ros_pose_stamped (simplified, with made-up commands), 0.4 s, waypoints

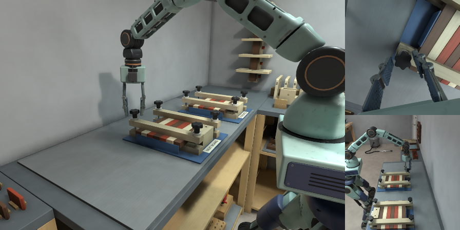R 639 -131 131, 3 0 -100, -86 -52 -3, 50. Base. Camera 147 590 401, 38 -87 -32, -92 -40 0
pose: {position: {x: 0.6386, y: -0.1306, z: 0.1309}, orientation: {x: -0.871, y: 0.491, z: -0.014, w: 0.010}}
gripper: {position: 0.0497}
base: {forward: 0.0000, left: 0.0000, turn_left: 0.000}

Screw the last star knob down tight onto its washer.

pose: {position: {x: 0.6387, y: -0.1314, z: 0.1316}, orientation: {x: -0.996, y: 0.082, z: -0.016, w: 0.002}}
base: {forward: 0.0000, left: -0.0001, turn_left: 0.000}
